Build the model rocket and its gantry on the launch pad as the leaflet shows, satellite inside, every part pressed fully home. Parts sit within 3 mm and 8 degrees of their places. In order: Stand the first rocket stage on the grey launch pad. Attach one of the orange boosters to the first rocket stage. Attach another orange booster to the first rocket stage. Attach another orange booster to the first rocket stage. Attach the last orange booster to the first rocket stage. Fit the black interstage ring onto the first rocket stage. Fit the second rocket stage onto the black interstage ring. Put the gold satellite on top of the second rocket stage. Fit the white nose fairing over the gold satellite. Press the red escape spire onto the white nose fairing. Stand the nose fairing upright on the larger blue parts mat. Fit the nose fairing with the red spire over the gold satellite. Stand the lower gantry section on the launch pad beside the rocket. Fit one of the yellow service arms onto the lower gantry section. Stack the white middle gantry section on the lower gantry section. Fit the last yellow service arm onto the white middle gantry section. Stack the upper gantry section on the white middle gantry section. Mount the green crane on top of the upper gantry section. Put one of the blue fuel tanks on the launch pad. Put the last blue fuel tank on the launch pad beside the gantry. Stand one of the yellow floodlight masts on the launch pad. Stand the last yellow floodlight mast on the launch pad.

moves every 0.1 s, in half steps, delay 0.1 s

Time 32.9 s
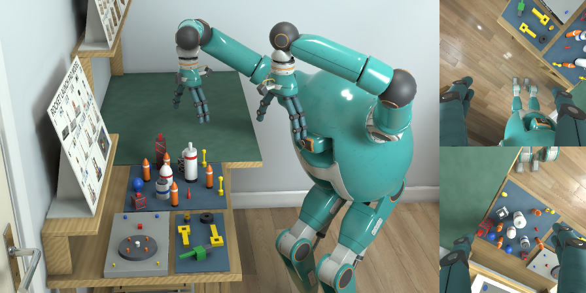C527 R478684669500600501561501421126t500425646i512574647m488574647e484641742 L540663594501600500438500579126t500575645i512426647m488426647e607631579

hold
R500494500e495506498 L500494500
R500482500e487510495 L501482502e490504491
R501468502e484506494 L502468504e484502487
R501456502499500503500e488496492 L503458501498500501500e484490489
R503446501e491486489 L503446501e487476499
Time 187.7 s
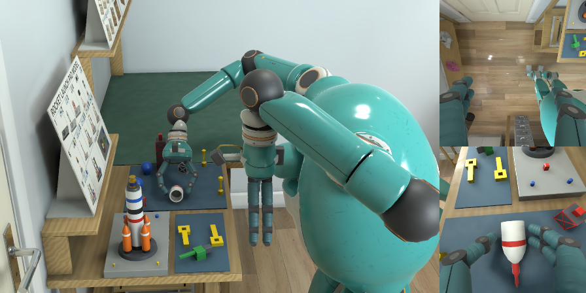C527 R469733633500577436400500499051t500465645i512534647m488534646e530656698 L516650470500600499500501600126t500575645i512426647m488426647e570624432

R500504504471498497500
R501502502478498501500
R500502500489498500500
hold
R500500500500500500500
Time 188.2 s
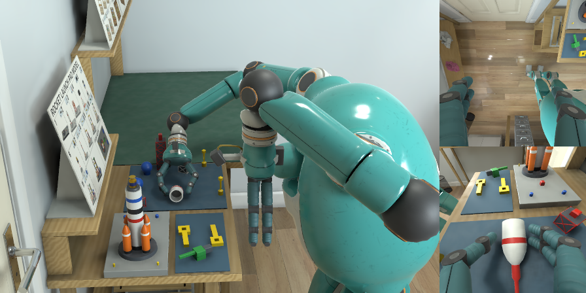C527 R469733633502560420400500498051t500465645i512534647m488534646e532665698 L516650470500600499500501600126t500575645i512426647m488426647e570624432

hold
Rt500504500i500496500m500496500
R500504500497500499500t500511500i500489500m500489500
R498508501497498497500t500506499i500495499m500496499
R498506501497498497500t500502500i500497500m500498500
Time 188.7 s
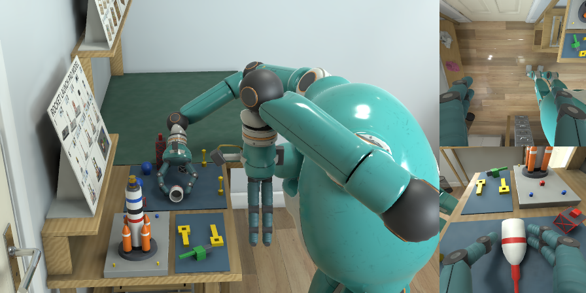C527 R469733633502559419400501498044t500469645i512530647m488530646e532665698 L516650470500600499500501600126t500575645i512426647m488426647e570624432

R500502500t500502500i500498500m500498500
Rt500511497i500491498m500491498
Rt500520494i500484496m500484496
Rt500523492i500482494m500482495
hold
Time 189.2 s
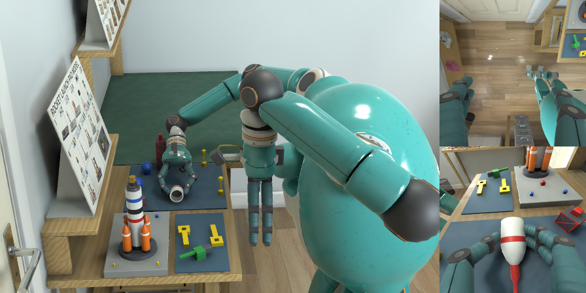C527 R469734633504558419400502497034t500474645i512525646m488526646e531667697 L516650470500600499500501600126t500575645i512426647m488426647e570624432

Rt500522492i500482495m500482495
hold
hold
R500488500
R500480500503500501500
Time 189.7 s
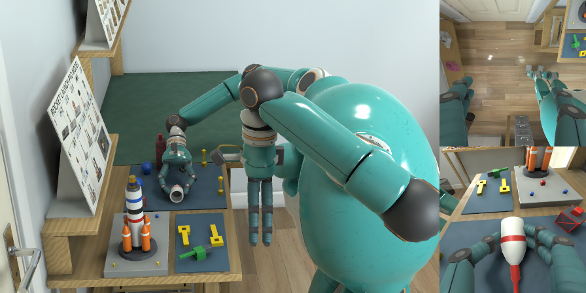C527 R469734633504558419400502497033t500475645i512525646m488526646e531667697 L516650470500600499500501600126t500575645i512426647m488426647e570624432

R499478498508498503500
R499484498517496504500
R498484496527494508500
R500486496533492510500e492452501
R502488495534492509500
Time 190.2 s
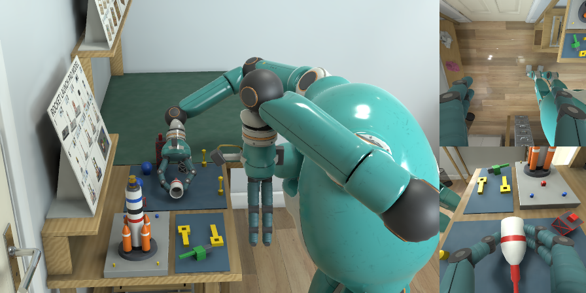C527 R469730633503567426400499494033t500475645i512524646m488526646e531660699 L515650470500600499500501600126t500575645i512426647m488426647e570624432

R500488496534492509500t500521493i500483495m500483495
R500490496535492511500
R500492496535492511500
R501494493535492511500
R501496493535492511500
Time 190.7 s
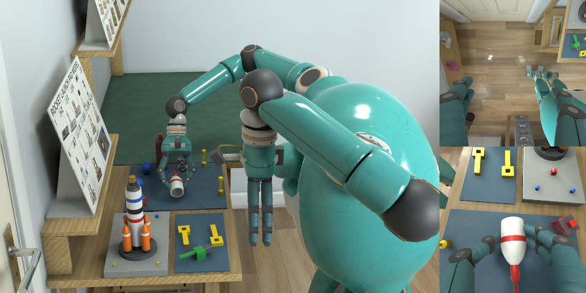C527 R469728632500588452401492485033t500475645i512524646m488525646e528650697 L516650470500600499500501600126t500575645i512426647m488426647e570624432

R501498493534492509500
R499498494534492509500
R500498496534492509500t500520493i500484495
R502500495535492511500m500484496e469488479
R502500495535492511500
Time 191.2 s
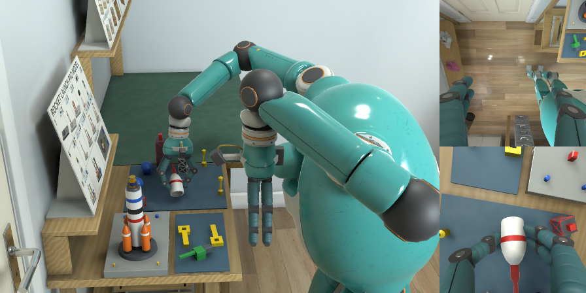C527 R469727632494598482404489474033t500475645i512524646m488525646e522647693 L515650470500600499500501600126t500575645i512426647m488426647e570624432

R501500493535492511500
R501502493534492509500
R502504495534492509500
R502504495535492511500
R502504495535492511500
